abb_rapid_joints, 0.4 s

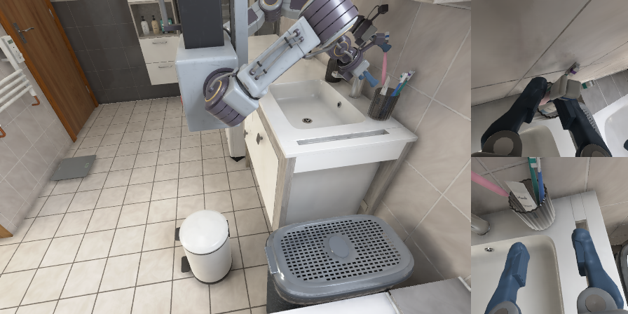R joints 135 14 61 102 59 11 -6, 502 -69 1079, 77 5 -64, 6 -100 -1, 45. L joints 123 15 43 61 4 -22 -30, 634 63 1126, 66 -58 -48, -51 -81 28, 6. Torso joints 691. Base. Camera -1 -737 1387, 7 76 -65, 99 -13 -4
T_ROB_R: MoveAbsJ [134.9,13.9,61.5,102.4,58.6,11.2,-5.7], vmax, fine, tool0;
T_ROB_R: g_MoveTo 45.0;
T_ROB_L: MoveAbsJ [123.3,15.0,43.5,60.8,4.2,-22.0,-30.3], vmax, fine, tool0;
T_ROB_L: g_MoveTo 6.3;
Set_torso [691.1];
Set_base [0.0,0.0,0.0];

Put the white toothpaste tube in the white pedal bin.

T_ROB_R: MoveAbsJ [127.7,-2.6,58.5,80.5,62.8,9.1,-0.7], vmax, fine, tool0;
T_ROB_L: MoveAbsJ [147.2,24.3,38.4,91.8,16.4,-14.1,-35.0], vmax, fine, tool0;
T_ROB_L: g_MoveTo 0.4;
Set_base [-0.1,-0.2,0.0];
